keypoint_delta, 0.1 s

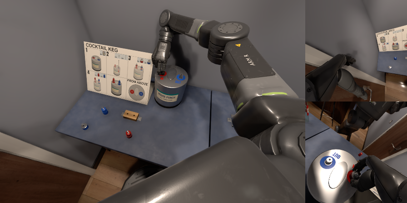R 55 449 521, 0 100 1, -33 1 -94, 24, tips 15 28 124, 23 66 125, 6 66 126, -10 40 59, -21 40 53. L -464 49 110, 0 100 0, 40 0 -92, 96, tips 15 12 123, 21 -106 124, 4 -106 125, -13 -107 122, -28 -104 102. Base. Head -23 54. Camera 660, 0 81 58, 100 0 0

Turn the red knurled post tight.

R501500499506500480493500523t502516496i499494498m500491497r500501498l500501498 L501499500500501499500501499 B500500500
